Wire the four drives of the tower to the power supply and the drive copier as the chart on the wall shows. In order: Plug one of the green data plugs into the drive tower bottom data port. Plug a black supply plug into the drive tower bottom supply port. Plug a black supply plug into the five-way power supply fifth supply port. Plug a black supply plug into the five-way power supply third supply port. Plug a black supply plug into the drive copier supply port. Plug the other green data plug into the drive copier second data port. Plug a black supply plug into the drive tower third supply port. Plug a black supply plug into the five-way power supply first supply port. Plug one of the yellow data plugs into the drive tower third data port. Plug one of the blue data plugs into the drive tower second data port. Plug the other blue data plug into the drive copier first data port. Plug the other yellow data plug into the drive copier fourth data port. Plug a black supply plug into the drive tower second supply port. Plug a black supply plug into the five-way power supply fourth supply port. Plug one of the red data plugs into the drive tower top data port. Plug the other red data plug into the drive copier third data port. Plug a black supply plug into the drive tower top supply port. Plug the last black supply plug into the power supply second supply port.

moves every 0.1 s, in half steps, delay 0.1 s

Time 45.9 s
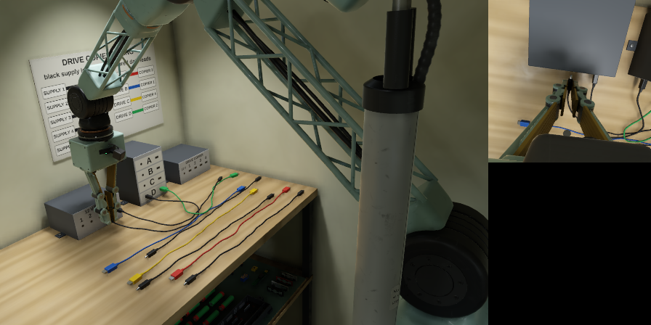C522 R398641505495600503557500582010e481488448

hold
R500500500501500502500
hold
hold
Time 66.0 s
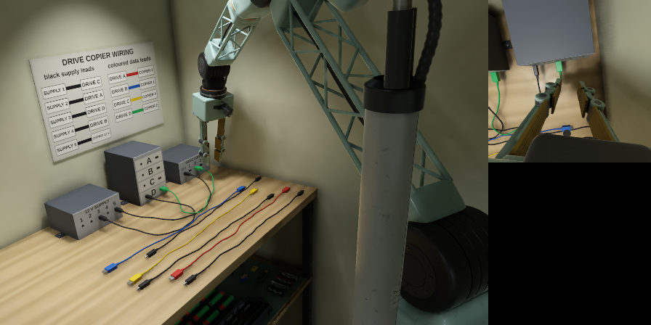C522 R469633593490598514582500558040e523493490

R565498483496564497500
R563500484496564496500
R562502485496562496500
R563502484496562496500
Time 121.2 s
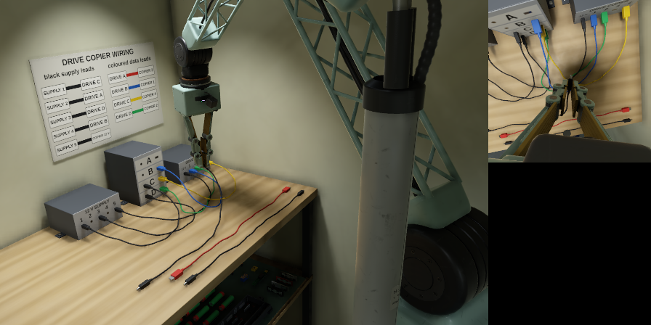C522 R460619546498600505581499559010e522470461

R379508478500466504500
R383514481500468504500
R396522485500472504500
R414528494500480504500
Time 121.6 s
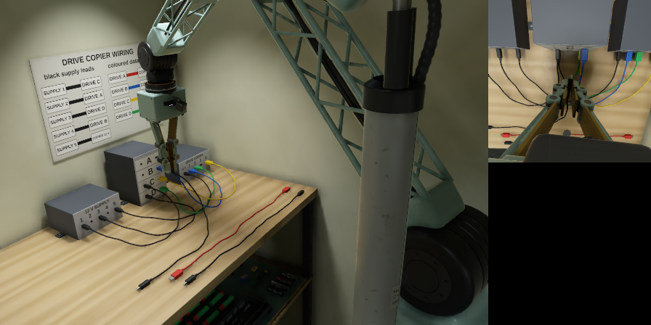C522 R435620542497600504564499577010e508477461

R438526502500488504500
R461514506
R482506505
R495502503500500504500
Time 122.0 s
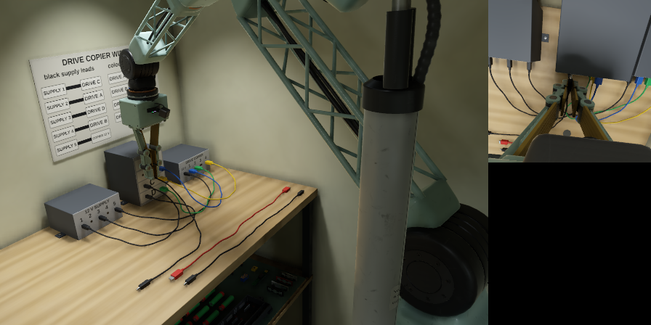C522 R423624542496600504557499582010e499485464

hold
hold
R494500505
R488498508
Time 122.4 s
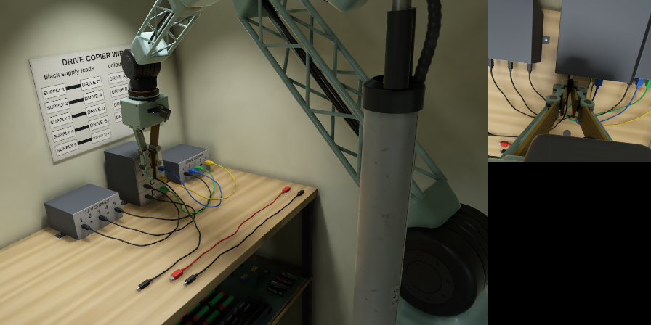C522 R423625542494600504557501582010e500484464

R485500510
R487502509502500499500
R488502508
R488500511
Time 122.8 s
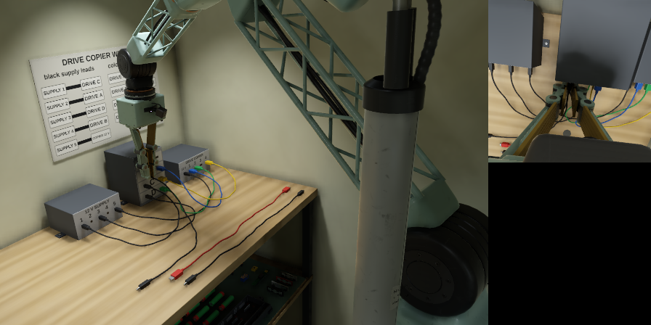C522 R420624544495600503557500582010e498487465

R486500512
R484500513
R488500511
hold
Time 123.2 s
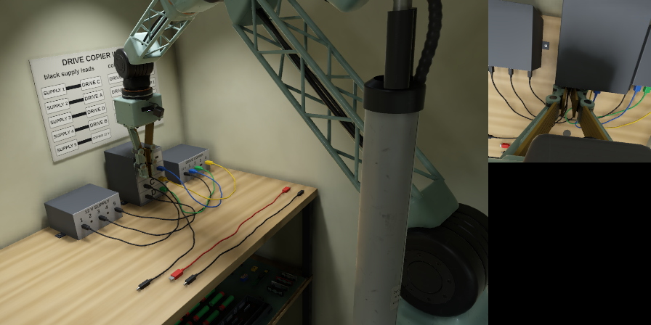C522 R419624545496600503557500582010e496489466

hold
R497500504
R504500500
hold
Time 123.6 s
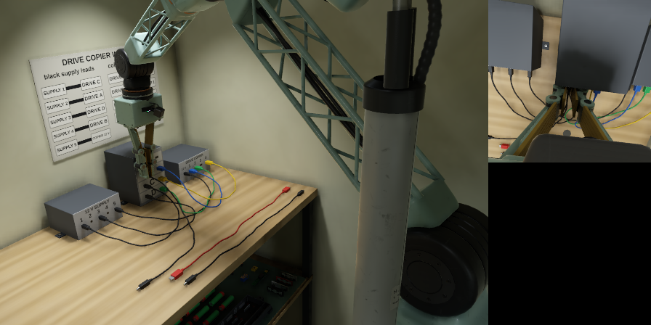C522 R419625545495600504557500582010e496488466

R504500498
hold
hold
R501500502
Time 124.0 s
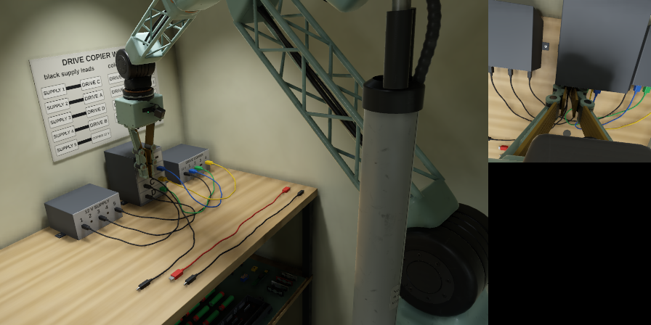C522 R419625545494600504557500582010e497487465

R499498503499500498510
R499484503500500500505
R503470496500498500530
R512468474500486500500
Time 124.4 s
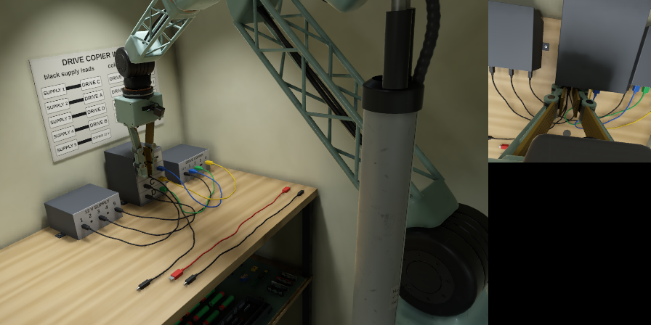C522 R419623545494600504557500582015e497487465

R519478448500470500500
R527486415500454500500
R531494393500444500500
R527508379499444498500
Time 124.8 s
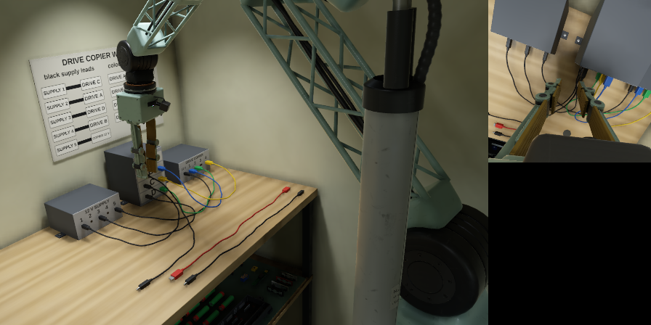C522 R423618531493600503533499594040e502479458

R524518374497448499500
R519526374496450497500
R521526373496452497500
R519528372496452497500
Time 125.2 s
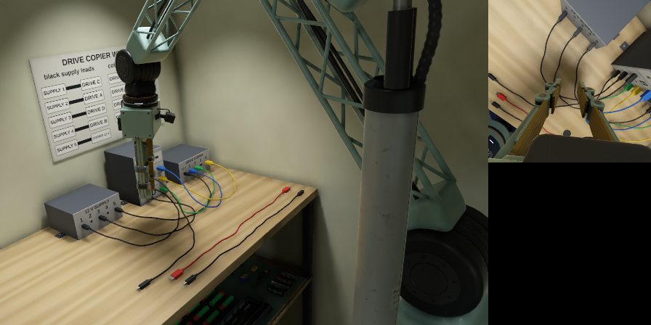C522 R428623504492600502494498600040e507468443

R519526374495452498500
R519526374494452496500
R519528374494452496500
R519528372495452498500
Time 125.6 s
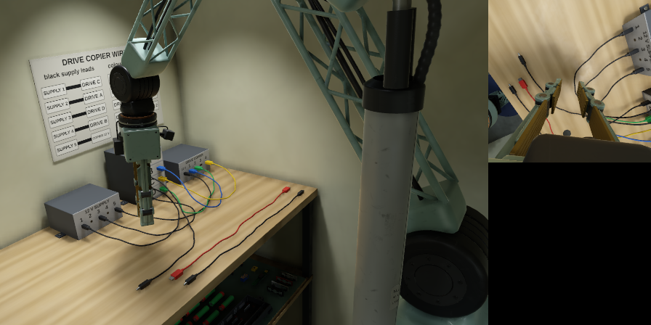C522 R433628477493600499458498591040e509463431

R518528375495452498500
R517532386495456498500
R514534403495460498500
R510528430495468498500
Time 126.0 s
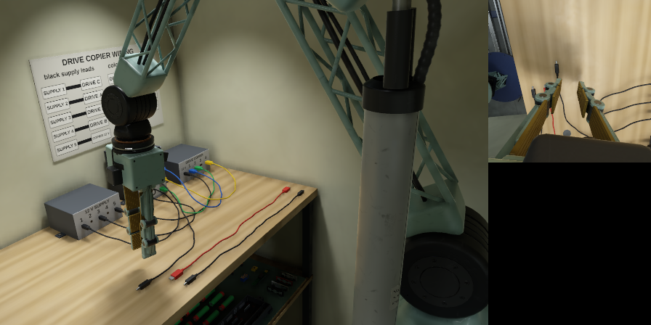C522 R436635451495600497430498571040e508460420

R506520454496478500500
R502512481
R501504493
hold
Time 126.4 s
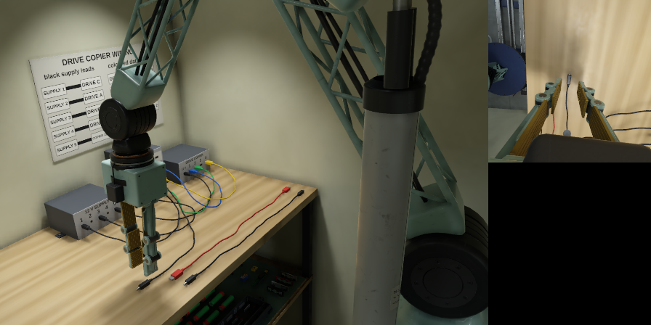C522 R438639443495600496421499561040e506460416

R498500501497500499500
hold
hold
R502514499500500500482
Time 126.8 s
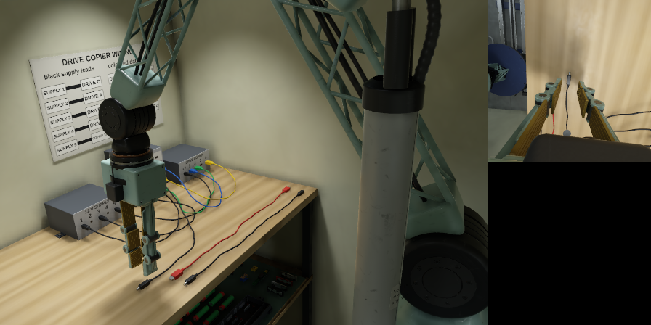C522 R437639443496600494421500561040e505460417

R504528498
R502536499500498500500
R502534499
R500532500
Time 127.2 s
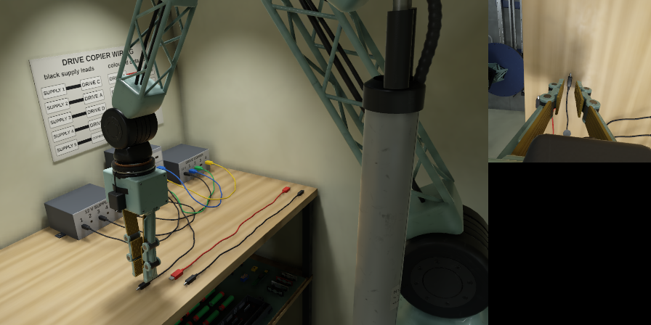C522 R438645442496600494420500561022e502462418

R500528500
R500516500
R502504499
hold
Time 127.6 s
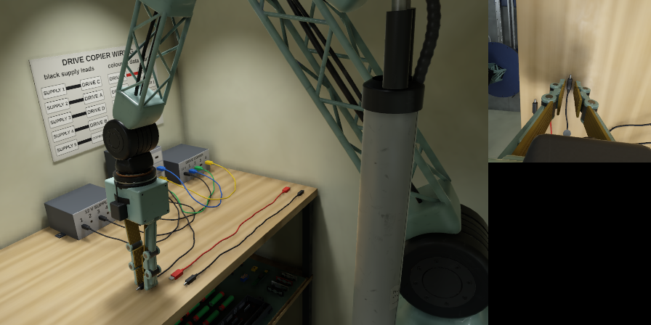C522 R438650442496600494420500561022e498465420

R500500500500500500478
hold
hold
hold
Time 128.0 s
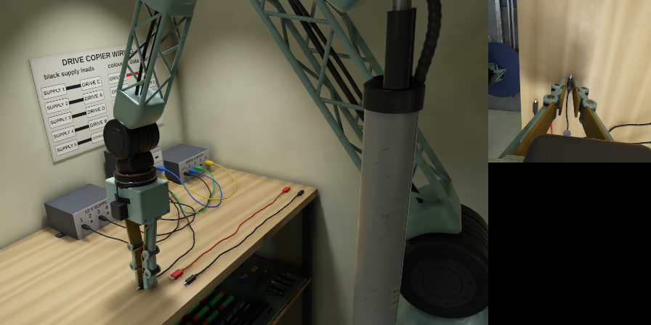C522 R438650442496600494420500561011e498465420

hold
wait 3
R501486502500502500500
R502470508500508500500
R500450522500518500500
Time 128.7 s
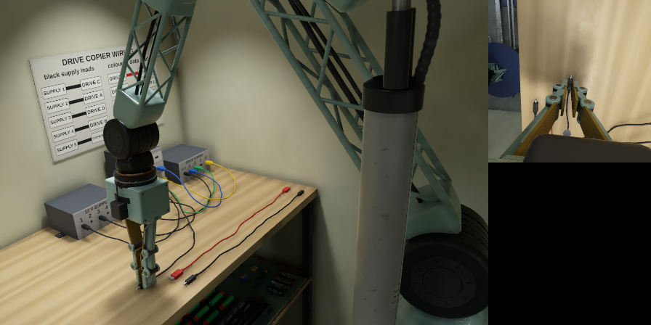C522 R438649443496600494421500561010e499464420

R491444540500530500500
R472458565499546498500
R453484584499556498500
R441500597501562497500
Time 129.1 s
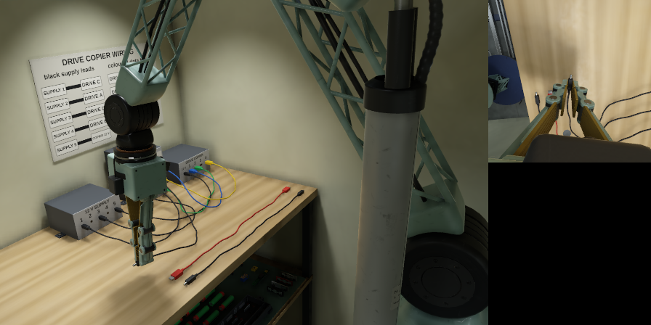C522 R436638451494600495437500577010e505461421

R441498597503562501500
R441498597505564502500
R443498596505564502500
R441498597505564502500
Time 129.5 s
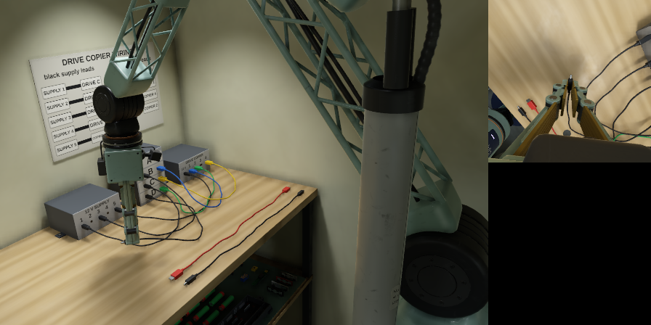C522 R424637472495600496479502598010e498468431

R444500598505562502500
R444504598505562502500
R446508597504562503500
R455520588504554504500
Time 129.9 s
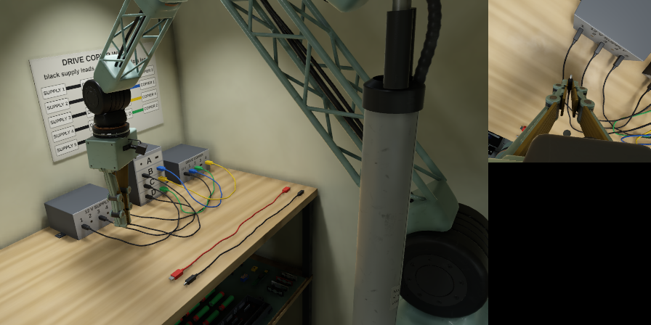C522 R412636493495600500526501596010e491477441

R466530575506542504500
R473526554506526504500
R479514533504512503500
R489504514504504503500
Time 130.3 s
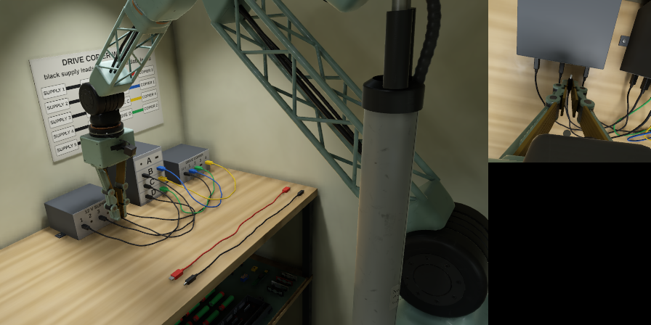C522 R404641509495600502556501583010e485487450

R496502504
hold
R499502498
hold
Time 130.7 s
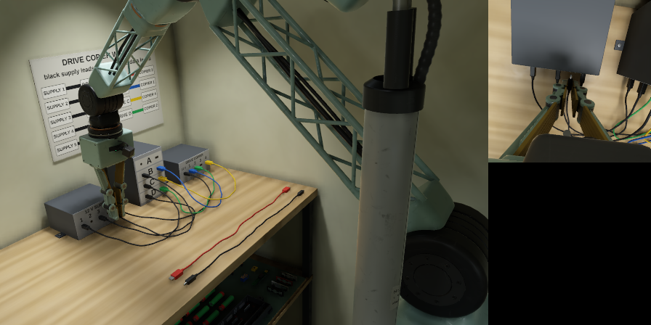C522 R402641511494600504557500582010e484488451

hold
R493500504
R486500507
R484500508
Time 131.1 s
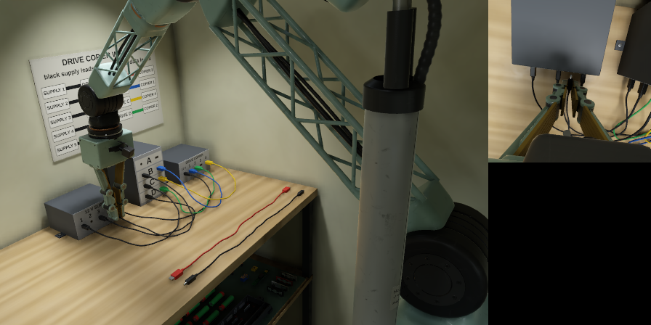C522 R401642511494600504557500582010e484488451

R487500509
R487500509
R485500510
R485500510
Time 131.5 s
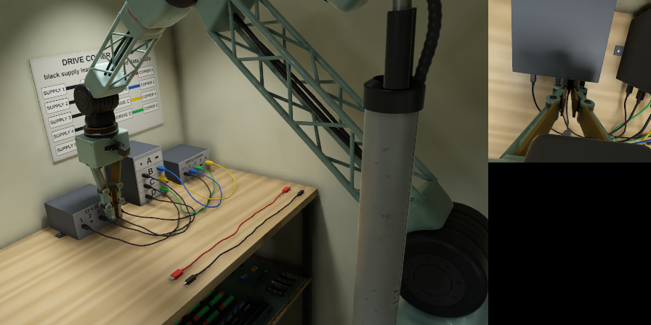C522 R399641512495600503557500582010e482490452

R483500511
R485502510
hold
hold
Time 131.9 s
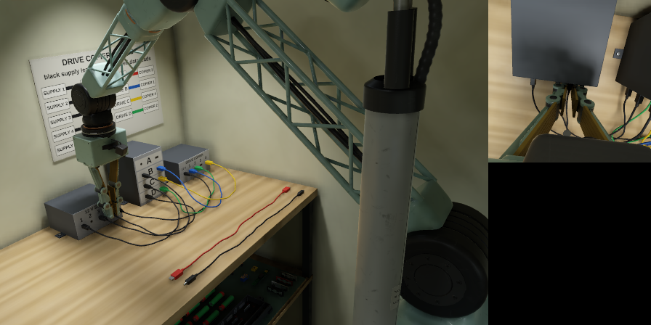C522 R397641513495600503557500582010e481492453

R496500502
R502500499
R504500498
hold
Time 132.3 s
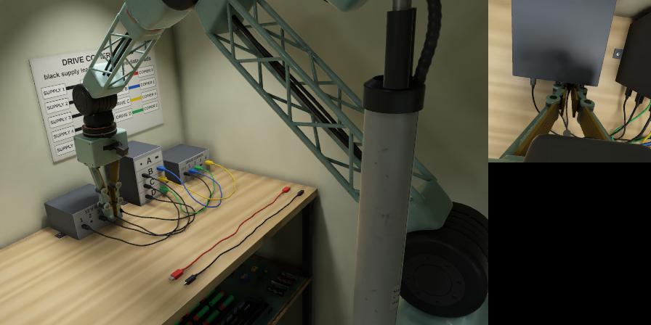C522 R397642513494600504557500582010e481491453

hold
R500500500
R498498501499500498510
R498486501500500500505
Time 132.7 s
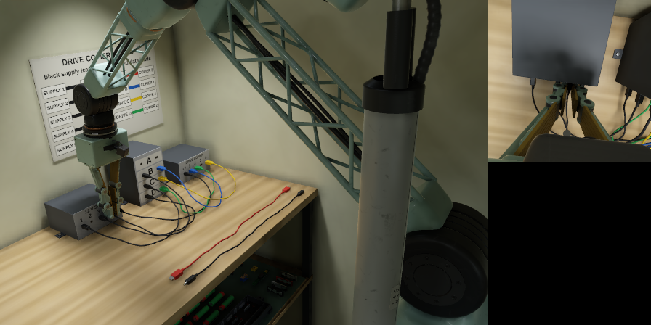C522 R397642513494600504557500582010e481491453

R503472496500498500530
R513464482501488502500
R524476463500472500500
R542484441500456500500
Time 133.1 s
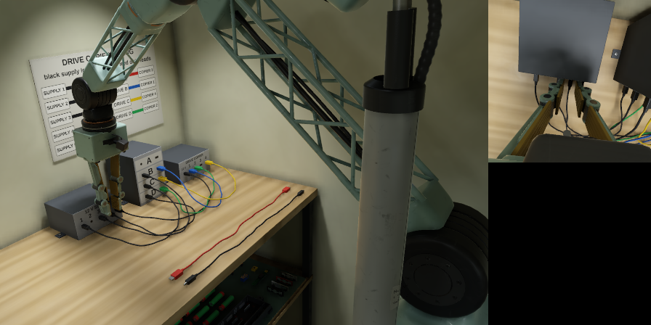C522 R398637512494600503554500584034e484488451

R557488427500444500500
R574492416500438500500
R583496411499436498500
R589496410498438496500
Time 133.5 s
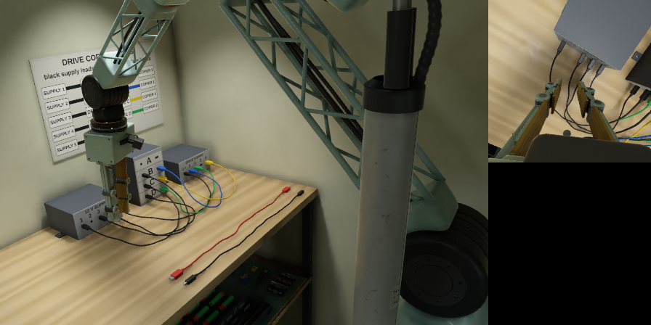C522 R410634497492600502517499599040e493476442

R589498410496438496500
R589500410496438496500
R589500410496438496500
R591500409496438496500
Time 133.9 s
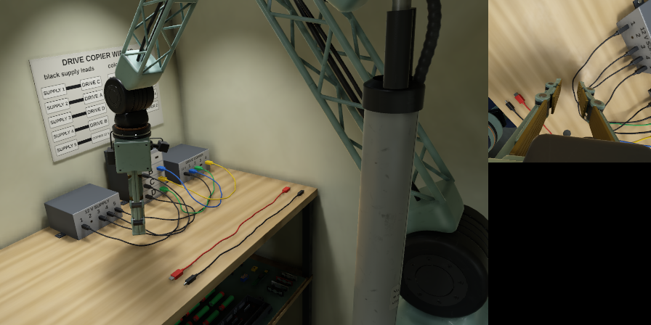C522 R429634477492600500470498595040e505465432

R588504413496440496500
R579512422497446495500
R567520433497454495500
R547522452496466496500
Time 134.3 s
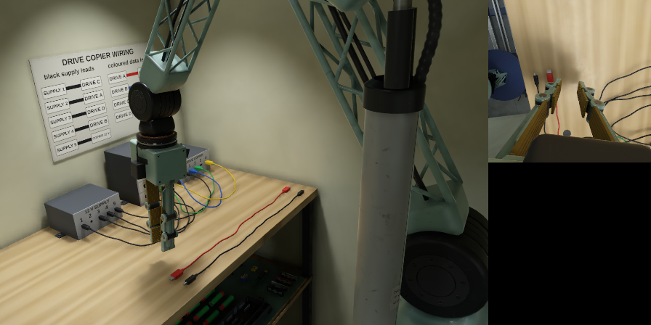C522 R448635458493600497431497572040e515457422

R529518470496480496500
R513512487496490496500
hold
hold
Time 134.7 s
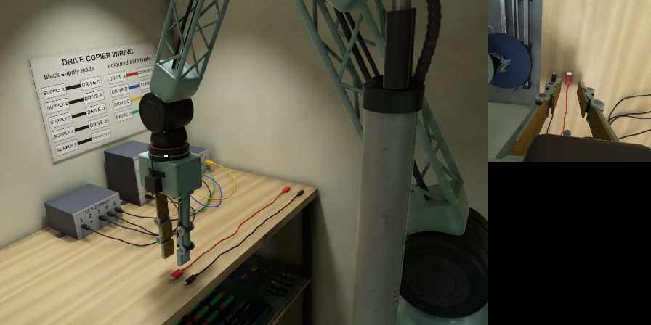C522 R455639451495600495419499559040e516456420

hold
R500514500499500498488
R503528501499498498500
R501536502
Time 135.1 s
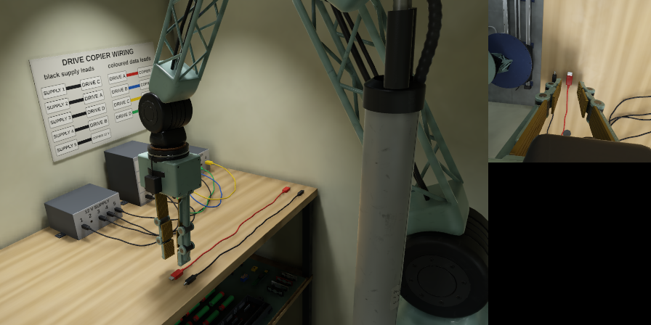C522 R456640451496600494419500559040e514457421

R502536499500498500500
R502534499
R500526500
R502514499501500502500
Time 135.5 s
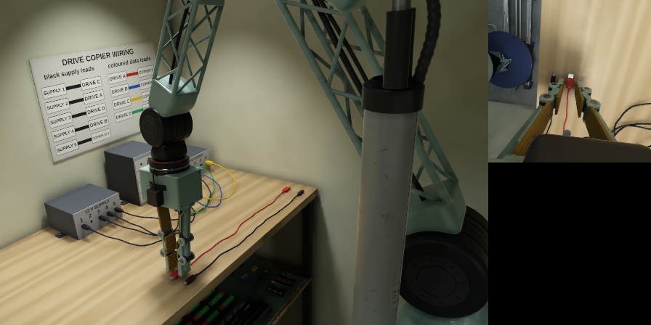C522 R456648451497600494418501557028e508461425

hold
hold
R498502501500500500472
hold
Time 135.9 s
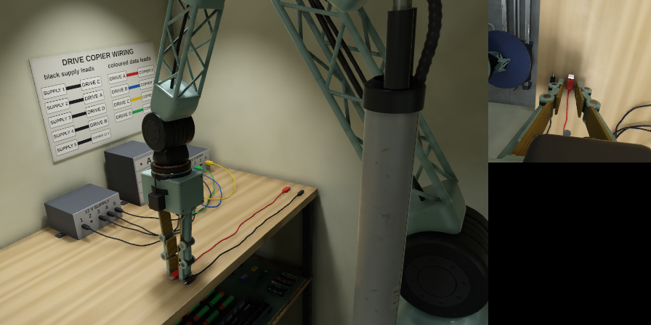C522 R456650451496600494418500557028e507462426

R500500500
hold
hold
hold
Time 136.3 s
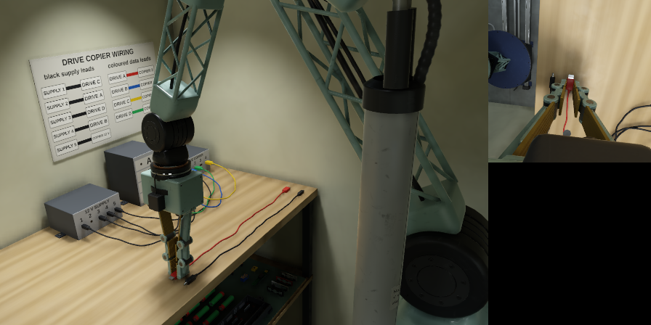C522 R456650451496600494418500557016e507462426

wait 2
R500482500500508500500
R499462503500518500500
R493438513500532500500
R481424530500546500500
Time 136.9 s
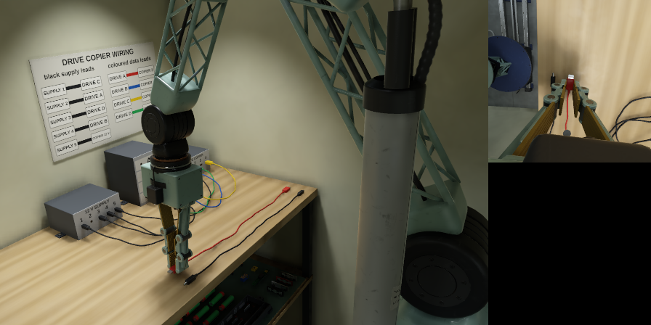C522 R456644451495600495424500565016e510460424

R471416553499558498500
R460420572499564498500
R455424583499568498500
R455426590502568499500
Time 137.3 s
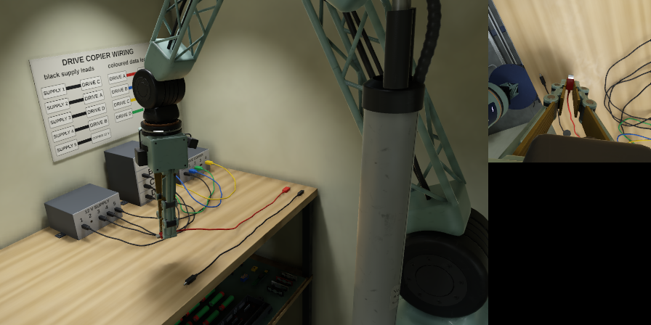C522 R449626464494600496460501592016e519455422

R462438602503562501500
R468454615503556501500
R478472625503546501500
R485488631504538500500
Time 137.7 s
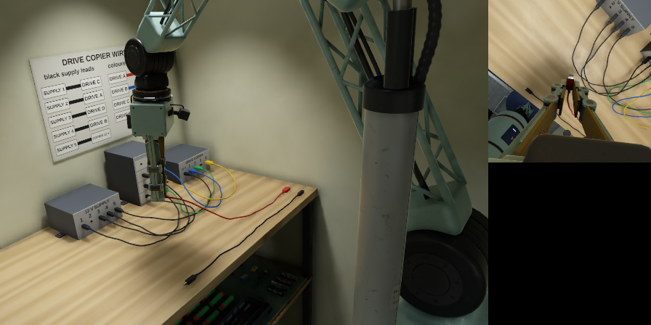C522 R441613486493600498504502600016e520456428

R489498633504534500500
R492502631504532500500
R493504633505530502500
R493504633507530501500
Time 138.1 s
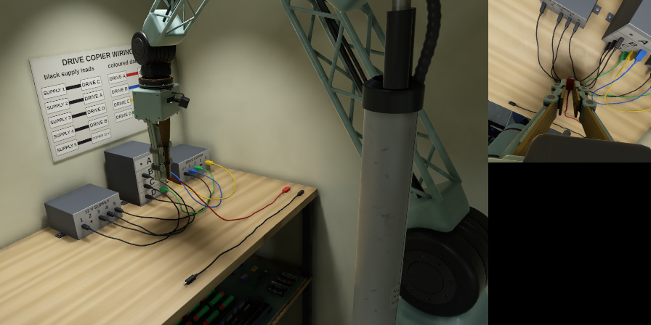C522 R440612515494600499529502596016e516464443

R490504632507530501500
R489506629504530500500
R485514617504526500500
R479520600505522502500
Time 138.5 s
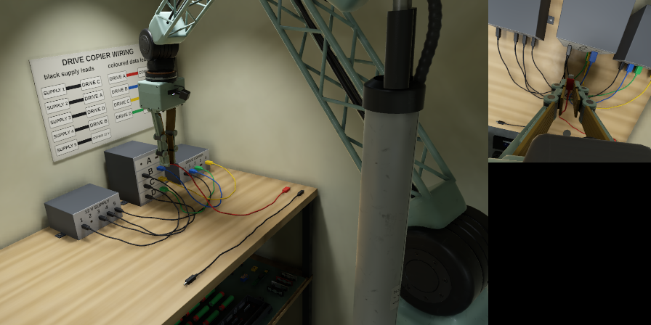C522 R438613542495600501549502587016e511474459

R475518571507514501500
R479510542507508501500
R485506519
hold
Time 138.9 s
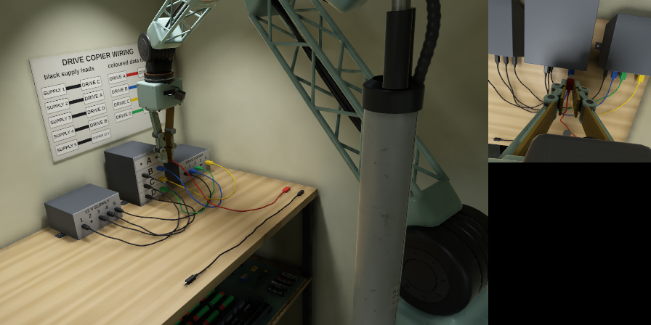C522 R433616556496600503557500582016e506484470

hold
hold
R493500504
R485500510
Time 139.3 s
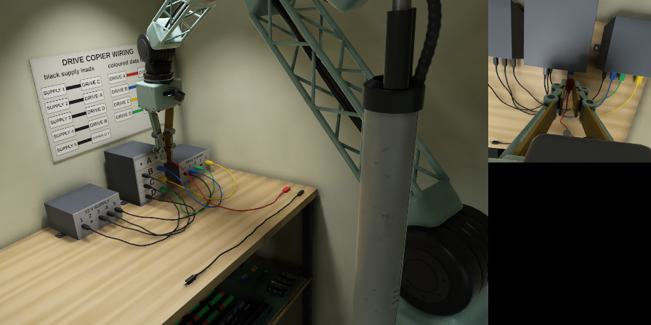C522 R433616556495600504557500582016e506484469

R483500511
R487500509
R488500508501500502500
R487502509
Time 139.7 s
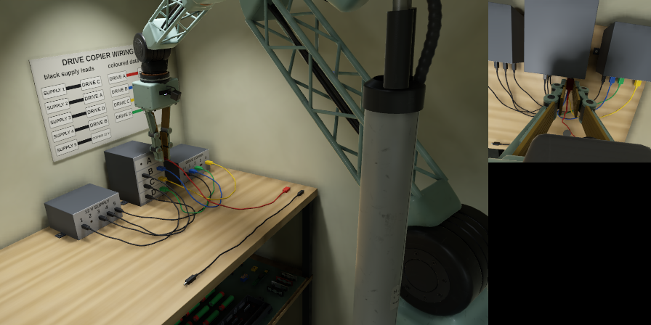C522 R430616558495600504557500582016e504487471

R484502513
R484502513
R488500508
hold
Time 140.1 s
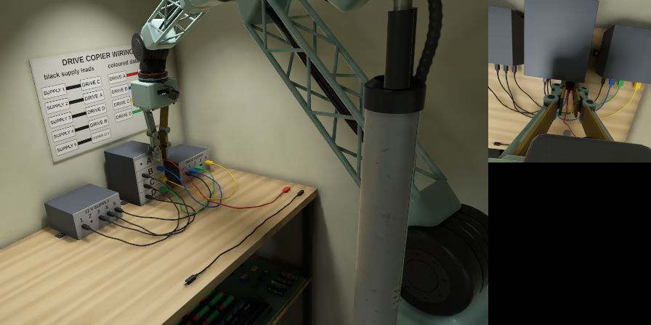C522 R428615559496600503557500582016e503489472

hold
R497502504
R502502499
R504502498
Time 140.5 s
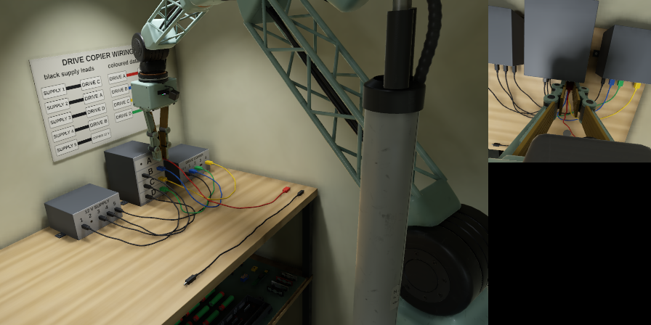C522 R429616559495600504557500582016e503488472

hold
hold
R500500500
R496498502500500500510
